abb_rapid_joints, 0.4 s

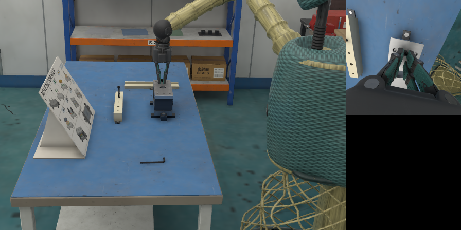R joints 140 48 37 113 -64 -69 -53, 673 -294 135, -1 0 -100, -99 -14 1, 11. Torso joints 518. Base. Camera 320 1801 922, 13 -90 -42, -99 -16 3
MoveAbsJ [139.5,47.6,37.0,112.6,-63.9,-69.1,-53.1], vmax, fine, tool0;
g_MoveTo 11.1;
Set_torso [518.0];
Set_base [0.0,0.0,0.0];

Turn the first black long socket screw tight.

MoveAbsJ [143.2,42.8,29.6,111.1,-59.0,-63.4,-6.5], vmax, fine, tool0;
g_MoveTo 0.0;
